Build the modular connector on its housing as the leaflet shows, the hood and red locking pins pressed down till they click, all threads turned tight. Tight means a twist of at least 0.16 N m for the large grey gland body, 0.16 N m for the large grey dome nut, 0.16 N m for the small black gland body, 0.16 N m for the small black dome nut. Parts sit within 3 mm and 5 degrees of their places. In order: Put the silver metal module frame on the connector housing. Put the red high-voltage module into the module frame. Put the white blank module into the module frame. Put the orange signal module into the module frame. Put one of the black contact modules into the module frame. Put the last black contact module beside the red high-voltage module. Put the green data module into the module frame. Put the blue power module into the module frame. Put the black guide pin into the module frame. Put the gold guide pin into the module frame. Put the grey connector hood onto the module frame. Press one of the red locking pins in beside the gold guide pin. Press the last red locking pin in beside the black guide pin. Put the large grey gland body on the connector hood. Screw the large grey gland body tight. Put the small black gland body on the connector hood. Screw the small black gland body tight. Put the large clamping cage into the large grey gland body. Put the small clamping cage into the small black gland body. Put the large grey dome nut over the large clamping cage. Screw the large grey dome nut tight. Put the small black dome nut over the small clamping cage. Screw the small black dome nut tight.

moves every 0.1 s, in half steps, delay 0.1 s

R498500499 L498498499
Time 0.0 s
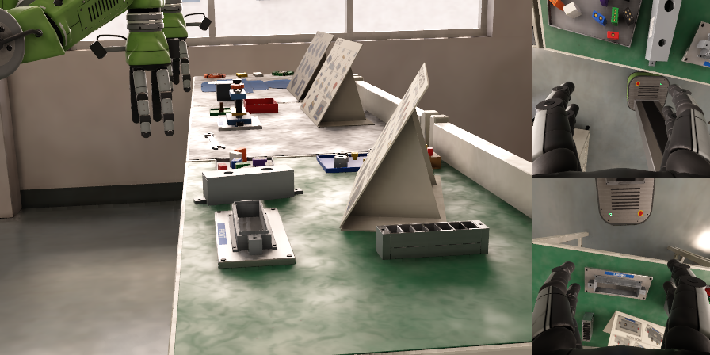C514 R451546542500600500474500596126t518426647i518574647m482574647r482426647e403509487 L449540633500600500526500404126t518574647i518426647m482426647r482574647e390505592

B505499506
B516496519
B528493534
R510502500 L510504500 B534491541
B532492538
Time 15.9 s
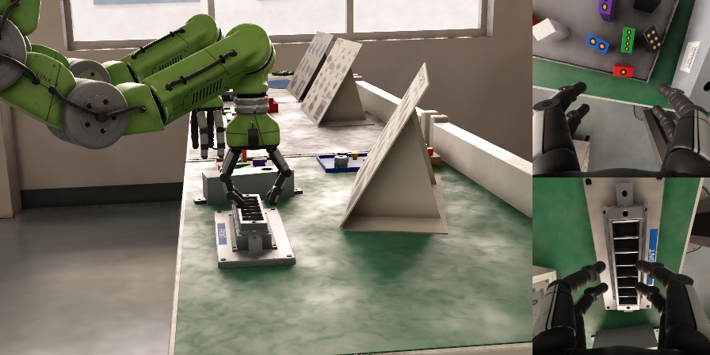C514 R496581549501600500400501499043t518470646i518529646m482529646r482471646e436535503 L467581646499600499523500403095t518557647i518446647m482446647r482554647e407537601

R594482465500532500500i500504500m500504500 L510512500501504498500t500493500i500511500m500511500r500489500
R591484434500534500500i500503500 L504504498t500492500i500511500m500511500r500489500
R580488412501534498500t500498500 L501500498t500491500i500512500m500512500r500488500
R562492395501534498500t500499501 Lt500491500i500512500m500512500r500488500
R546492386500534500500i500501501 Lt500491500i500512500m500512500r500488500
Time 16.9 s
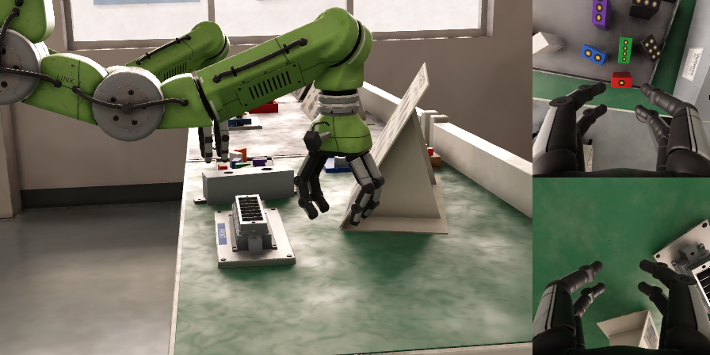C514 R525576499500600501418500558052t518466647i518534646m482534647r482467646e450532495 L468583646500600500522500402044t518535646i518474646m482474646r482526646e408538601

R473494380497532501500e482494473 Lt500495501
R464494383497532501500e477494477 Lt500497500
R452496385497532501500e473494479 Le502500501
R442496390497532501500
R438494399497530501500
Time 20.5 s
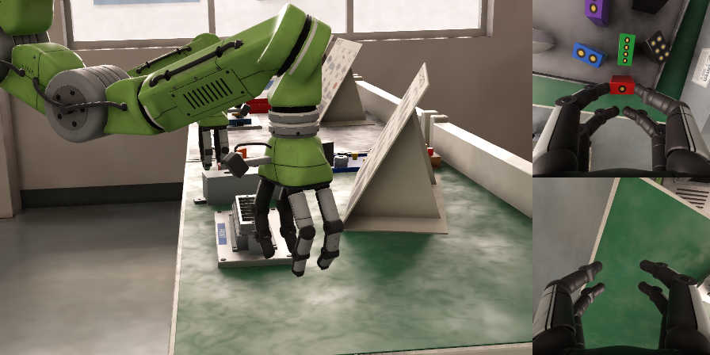C514 R506574454500600500451499587052t518466647i518534646m482534647r482467646e439530487 L468589646500600500522500403028t518523646i518479646m482494640r482506640e407540600

L509454480500518500500
L523446453498534499500t500482494
L532448428498546499500
L538452409500552500500
L538462398499554502500
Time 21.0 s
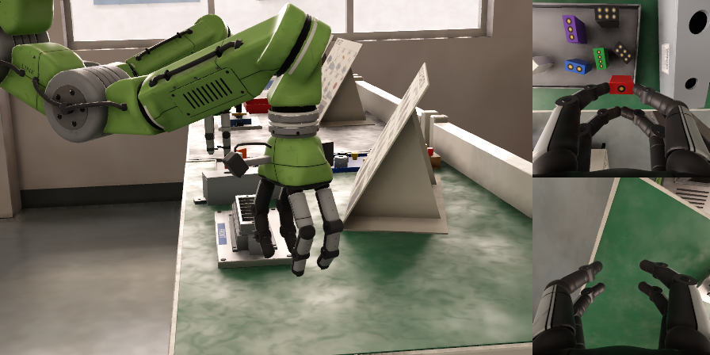C514 R506574454500600500451500587052t518466647i518534646m482534647r482467646e439530487 L474577634501600500494501400028t518522646i518478646m482494641r482506641e409534597

L536470394499554502500
L531476390499554502500
R497498501 L528484388497554501500
L523490385497552501500
L517496383498552499500
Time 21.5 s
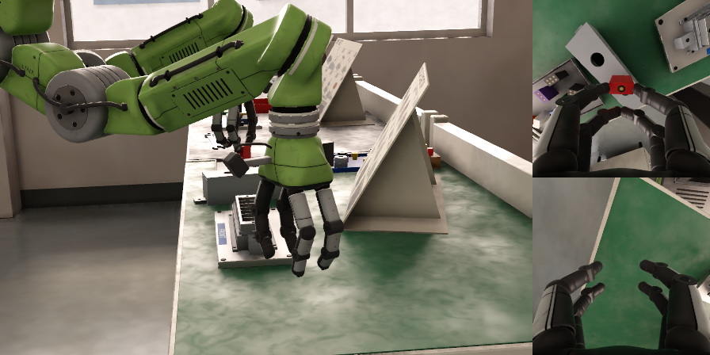C514 R506574454500600500451500587052t518466647i518534646m482534647r482467646e439530487 L484570605500600501447501415028t518522646i518478646m482494641r482506641e412530589

L511500384498552499500
L508502385497552501500
L508504385497554501500
L508506385498554499500
L507506384498552499500
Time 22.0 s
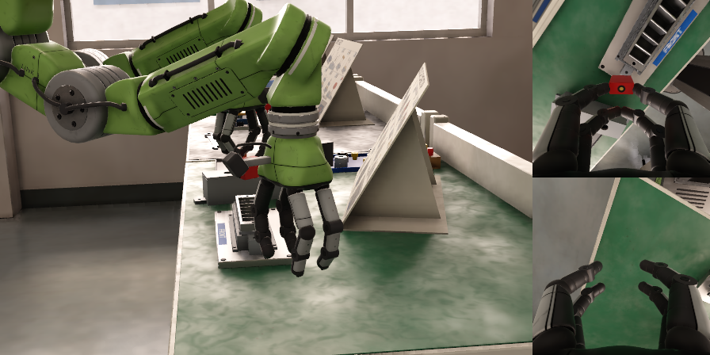C514 R506574454500600500451500587052t518466647i518534646m482534647r482467646e439530487 L488570574500600500413500451028t518522646i518478646m482494641r482506641e415530581

L506504385497552501500
L504502401497544501500
L502500429498532499500
L501500460498520499500
L500500478498512499500
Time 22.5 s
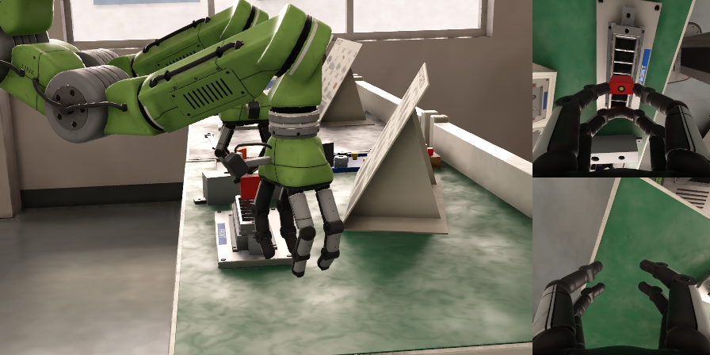C514 R506574454500600500451499587052t518466647i518534646m482534647r482467646e439530487 L490572549500600500401500488028t518522646i518478646m482494641r482506641e420530573

L500500490
hold
L497498501
hold
hold
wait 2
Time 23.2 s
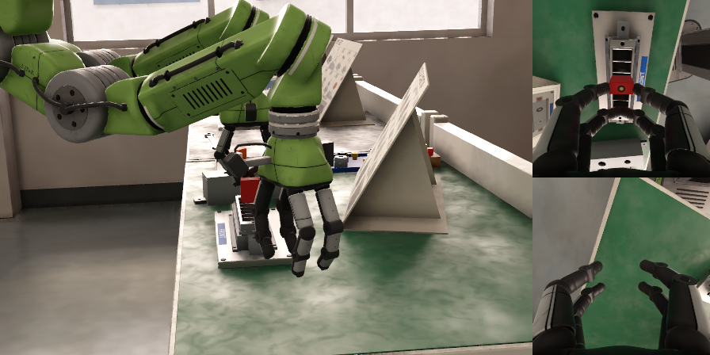C514 R506574454500600500451499587052t518466647i518534646m482534647r482467646e439530487 L490572547500600500400500491028t518522646i518478646m482494641r482506641e420530573

hold
L496500502
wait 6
L499500502
L498504503500502500500
L498508503
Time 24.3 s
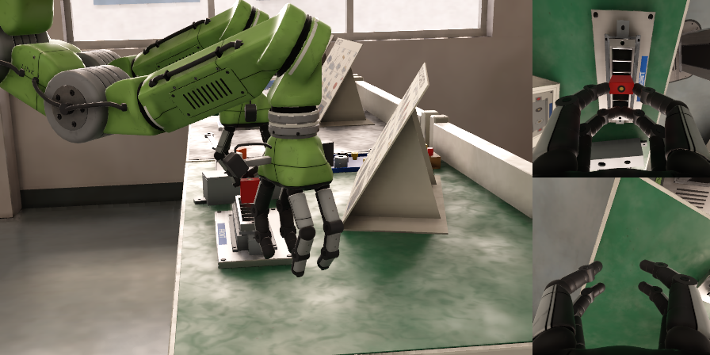C514 R506574454500600500451499587052t518466647i518534646m482534647r482467646e439530487 L490572547500600500400500492028t518522646i518478646m482494641r482506641e420530573

L498510503502502501500
L499510502
L497510501
L497510501
L497510501
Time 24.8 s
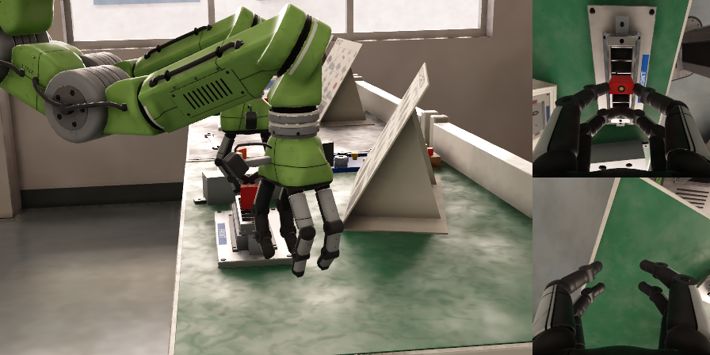C514 R506574454500600500451499587052t518466647i518534646m482534647r482467646e439530487 L490575547500600501400500493028t518522646i518478646m482494641r482506641e420532573

L497510501
L496510502
L497510501
L497510501
L497510501
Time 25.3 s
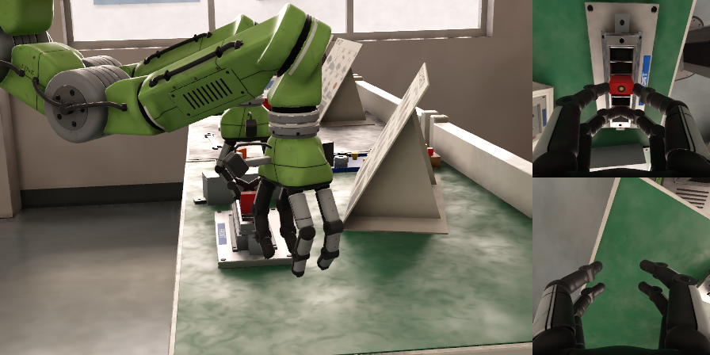C514 R506574454500600500451499587052t518466647i518534646m482534647r482467646e439530487 L490579547500600501400500493028t518522646i518478646m482494641r482506641e420533573

L498510503
L499510502
L497510501
L497510501
L497510501
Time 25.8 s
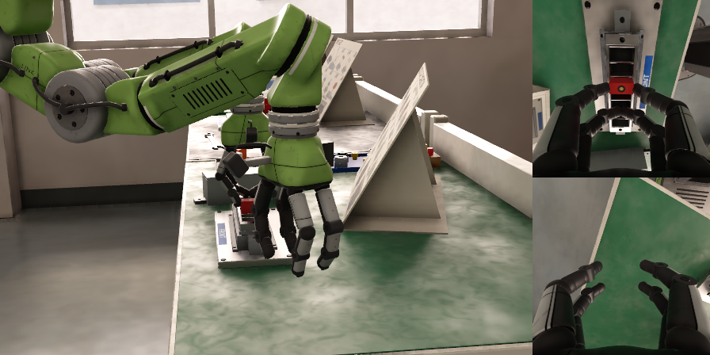C514 R506574454500600500451499587052t518466647i518534646m482534647r482467646e439530487 L490582547499600501400500493028t518522646i518478646m482494641r482506641e420535573

L499506502
hold
hold
L497500501500502500500t500484494i500524491m500507496r500493496
L497500501500504500500t500493498i500511497m500503499r500497499
L496500502500500500500t500501500i500500501m500499500r500501500
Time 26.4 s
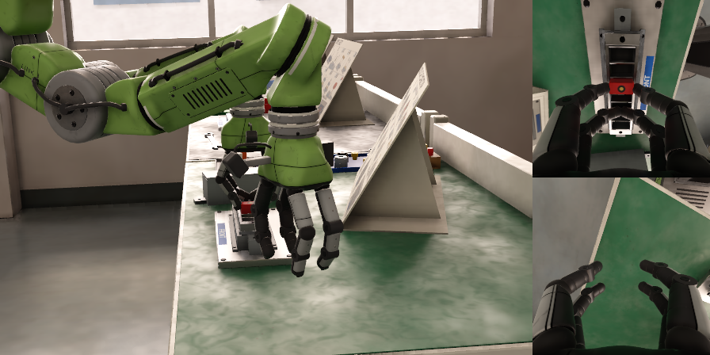C514 R506574454500600500451499587052t518466647i518534646m482534647r482467646e439530487 L490583547500600500400500494028t518522646i518478646m482494641r482506641e420535573

Lt500501500i500499500
L497500501500498500500t500501500i500499500m500499500r500501500
L497500501t500502500i500498499m500498500r500502500
Lt500504500i500497500m500496500r500504500
L499496502t500506500i500494500m500485503r500515503
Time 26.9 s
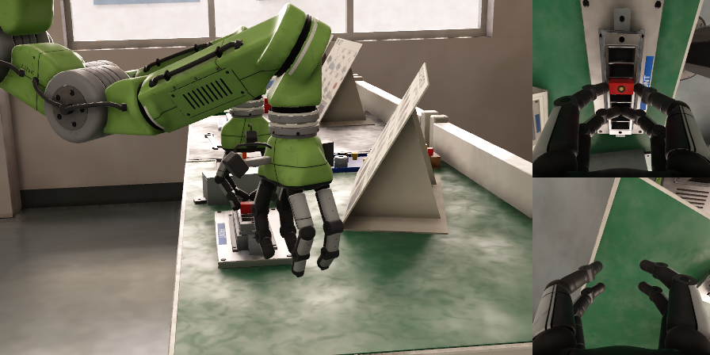C514 R506574454500600500451499587052t518466647i518534646m482534647r482467646e439530487 L490583547499600500400499493034t518525647i518475647m482492642r482508642e419535573

L499480502t500503500i500496500m500484504r500516504
L498466506500496500500i500499500m500486504r500514504
L495472528500484500500m500492502r500508502
L491484559500472500500m500495501r500505501
L488494589500458500500
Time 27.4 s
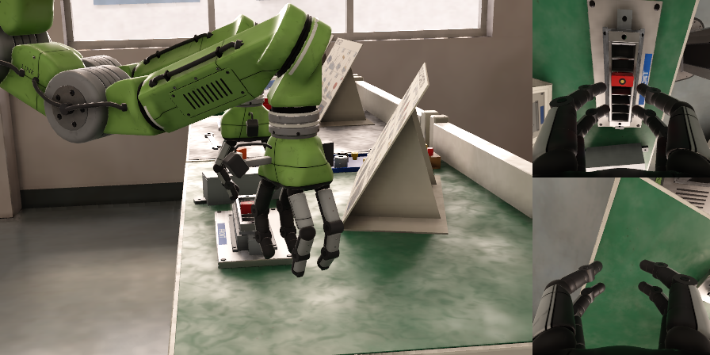C514 R506574454500600500451499587052t518466647i518534646m482534647r482467646e439530487 L490578551500600500401500485042t518529647i518471647m482474646r482526646e418532576

L486498609500448500500e474508538
L487500619500444500500
L487502619500442500500
L488502617503444499500
L488504617503444499500
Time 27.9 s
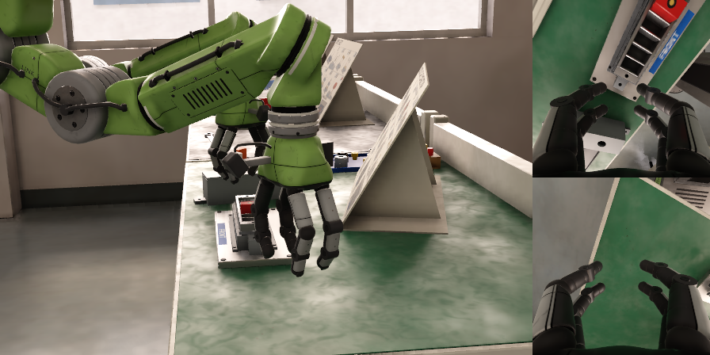C514 R506574454500600501451499587052t518466647i518534646m482534647r482467646e439530487 L486577581500600499420499440041t518529647i518471647m482472647r482528647e411533585

L487504619502444501500
L485504618502444501500e498500528
L487504619503444499500e502504528
L487504619503444499500e509500530
L487506619503444499500e512496535
